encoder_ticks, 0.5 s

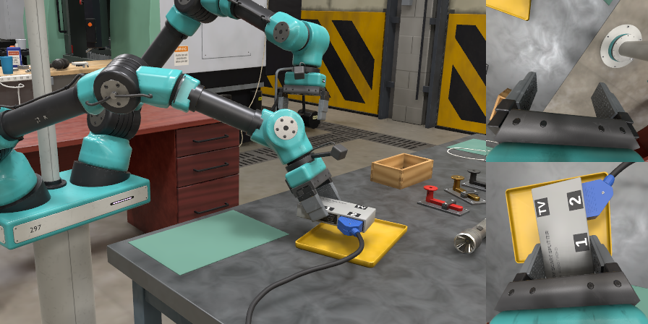R joints -26 71 52 -40 39 38, 874 110 69, 54 11 -84, 18 -98 -1, 70. L joints -3 30 81 -8 65 109, 672 309 215, 8 -22 -97, -97 -24 -2, 94. Camera 1441 -842 487, -62 74 -28, 76 64 1
1747,2853,2639,1589,2489,2486,70,2017,2391,2965,1952,2792,3288,94

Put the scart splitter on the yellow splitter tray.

1739,2957,2451,1588,2553,2492,60,2081,2361,2949,1934,2863,3133,94
